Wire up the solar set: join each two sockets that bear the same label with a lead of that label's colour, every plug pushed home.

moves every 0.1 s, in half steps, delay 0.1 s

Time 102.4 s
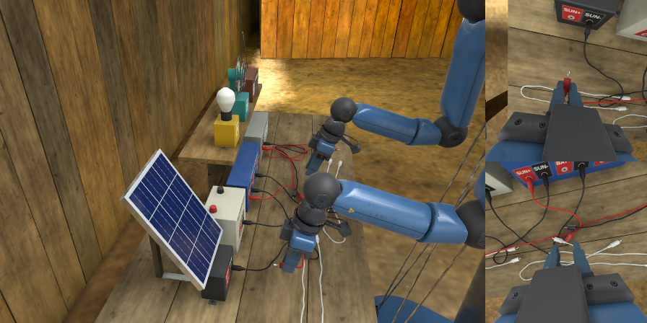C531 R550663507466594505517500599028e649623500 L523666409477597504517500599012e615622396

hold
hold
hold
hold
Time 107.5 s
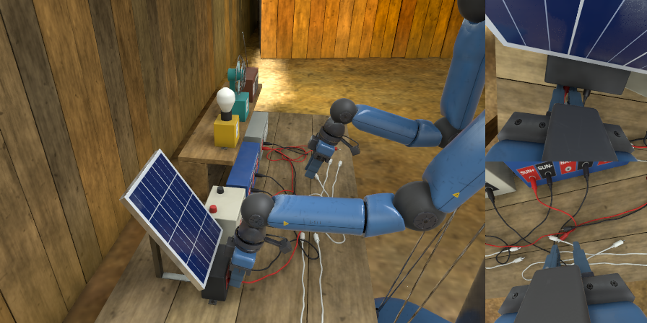C531 R550663506466594505517501599028e648623499 L492681413477597504516500599012e584612399

hold
R500500500500498500489 L502498501500500500516
R498506506501488498500
R496512511501478496500
R494516515500466494500
R493520514501456492500
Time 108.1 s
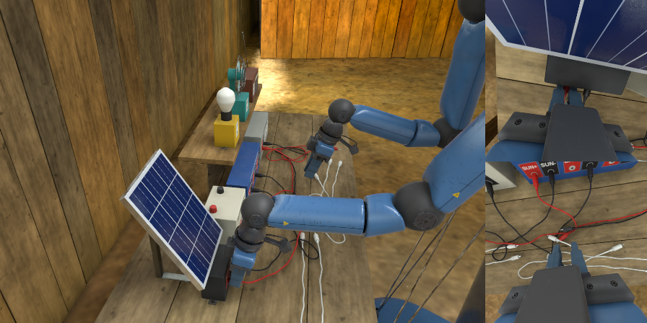C531 R549664507467595503508500600017e647623499 L492681413477597503516500599012e584612399

R490520515501450492500
R491518514501448492500
R493518514503450491500
R493518512505450491500 L501496498
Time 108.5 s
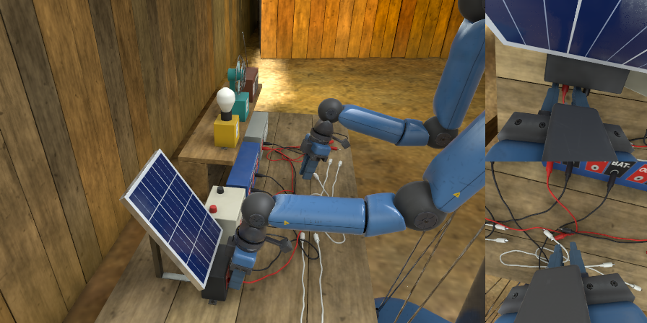C531 R547669510475596492471500596017e640623500 L492681413477597504516500599028e584613399

R495518513505448493500 L507476498502500501500
R494518515505448493500 L516454497501500503500
R494516515507448492500 L536436494500500504500
R494516515507448492500 L560430492502502507500
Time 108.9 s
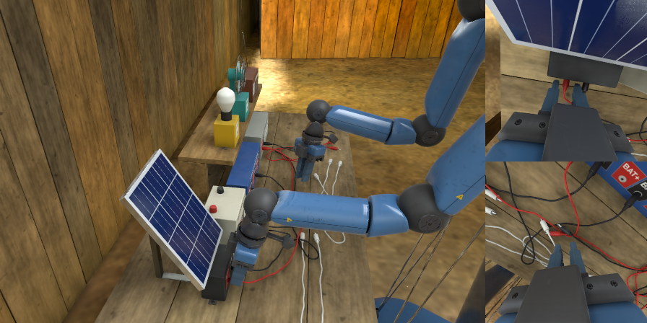C531 R546673513485598488436500577017e632622502 L494676412476597504516500599028e587614398

R494518515507448494500 L580444491502502511500
R494520515508450496500 L589464490501500513500
R494524517510450497500 L578480491503500510500
R491528518510452497500 L558490492502500507500
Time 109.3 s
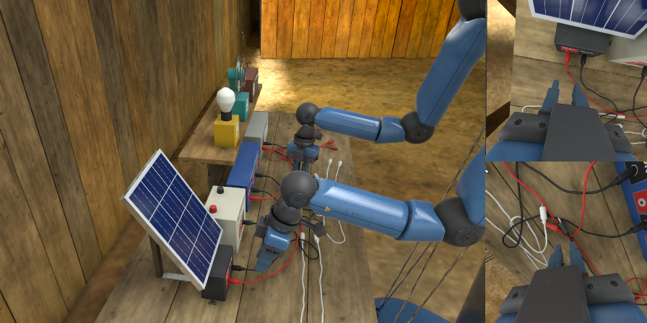C531 R544677517494599489411500546017e625621504 L510664411468595505517500599028e607621395

R489536517507464498500 L529498496
R491542514503478499500
R495536509502490501500 L500502500
R497522503502498501483
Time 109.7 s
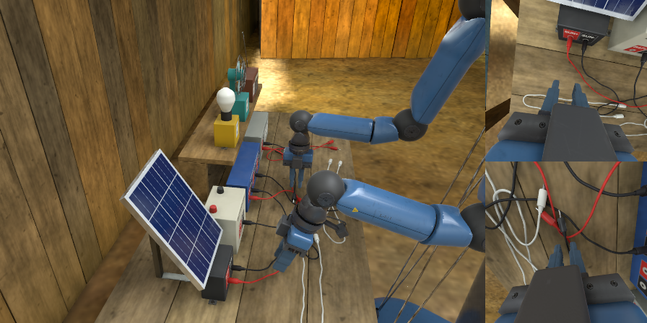C531 R542685520499600492402500520017e620619505 L518662410465594506517500599028e616622394

hold
R502500501500500500500
hold
hold
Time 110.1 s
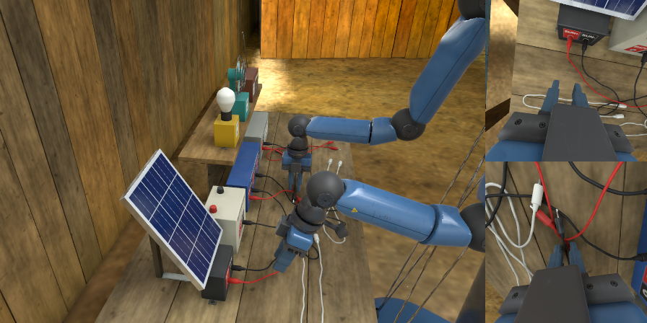C531 R542688521499600493402500518013e619619505 L518662410465594506517500599028e616622394

hold
hold
hold
hold
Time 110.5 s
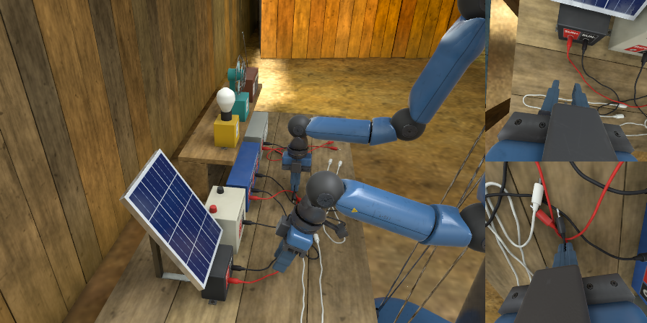C531 R542688521499600493402500518003e619619505 L518662410465594506517500599028e616622394

R499478504
R498458512
R492464538
R486480561
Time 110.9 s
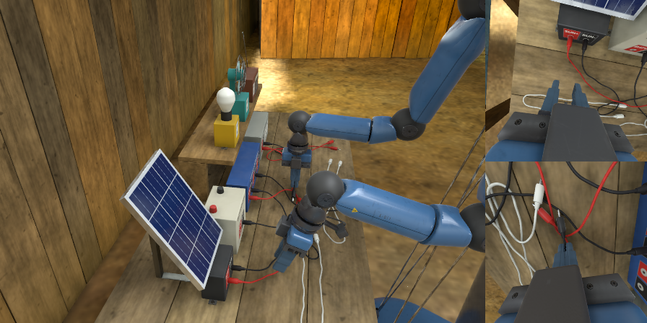C531 R542684522499600493402500518003e620619505 L518662410465594506517500599028e616622394

R484492573
R483502575
R484514573
R488524566
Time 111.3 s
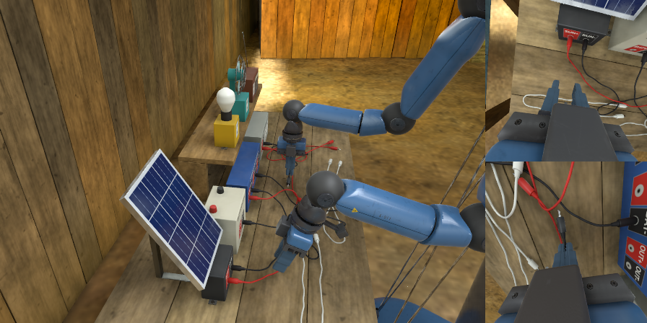C531 R538682537499600493402500518003e613616512 L518662410465594506517500599028e616622394

R493532548
R495536530501500503521
R499524515
hold
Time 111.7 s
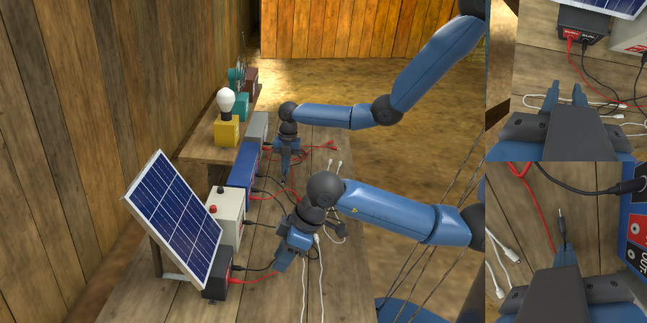C531 R536689548499600493402500518003e607613518 L518662410465594506517500599028e616622394

hold
L500498500
hold
R498496499498500499500
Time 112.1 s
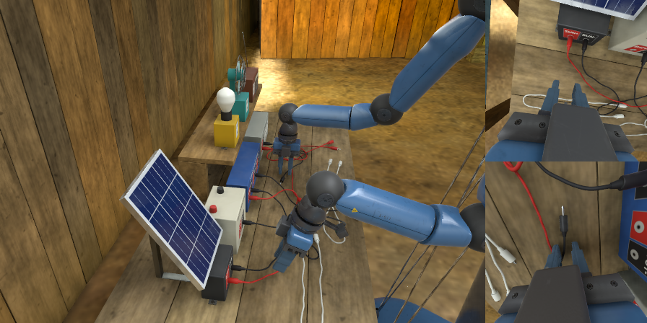C531 R536690549498600493402499518024e607612518 L518662410465594506517500599028e616622394

R498476495494500500500
R498456489487500501500
R495452468482500504500
R491458454479500505500
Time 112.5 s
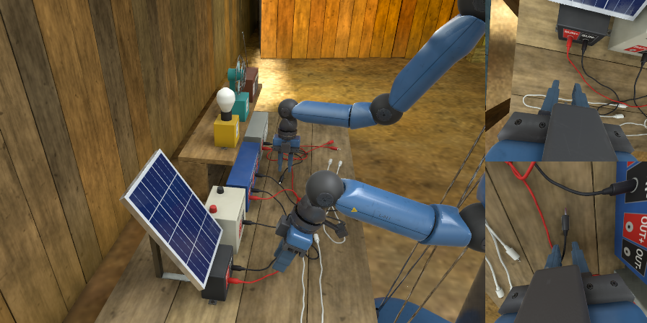C531 R536685548498599488402500518024e607612518 L518662410465594506517500599028e616622394

R494474459484500503500
R496488475491500501500
R497496490
hold
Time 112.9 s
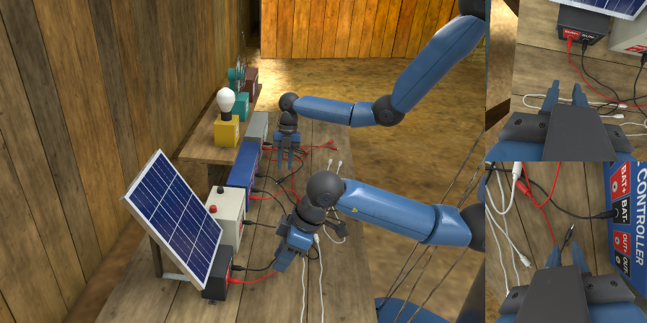C531 R535678539495597477402500518024e608613517 L518662410465594506517500599028e616622394

R500498500
hold
hold
R498504495500510500504
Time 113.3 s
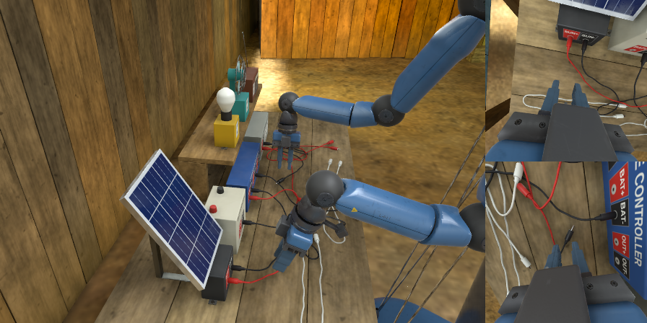C531 R534678539495597476402500518024e608613517 L518662410465594506517500599028e616622394

R495506490500522500500
R493508489500530500500
R495510490500534500500
R497512490500536500500
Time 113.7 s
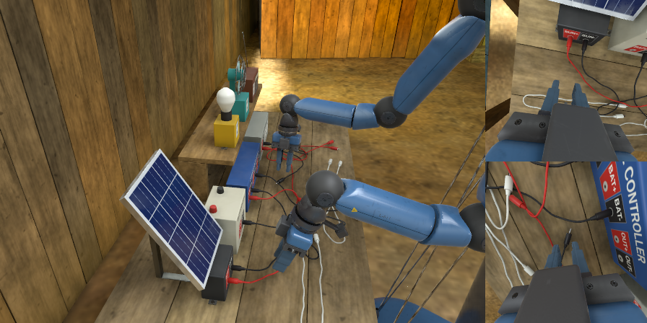C531 R533680537491597477407500536026e609614516 L518662410465594506517500599028e616622394

R496512494500536500500
R497512497500536500500
R497514497500536500500
R496520499500532500500
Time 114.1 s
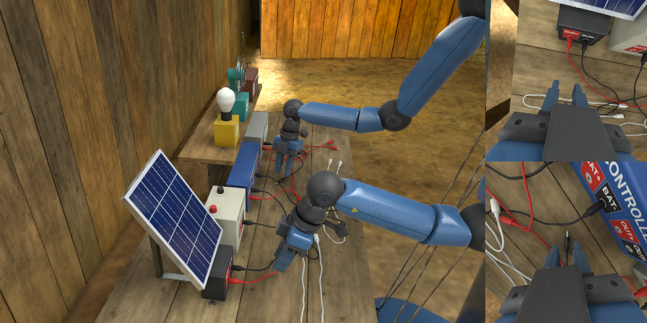C531 R532683536486597481420500560028e612616514 L518662410465594506517500599028e616622394

R498524499500526500500
R500528500500514500500
R502526501500504500500
R500514500
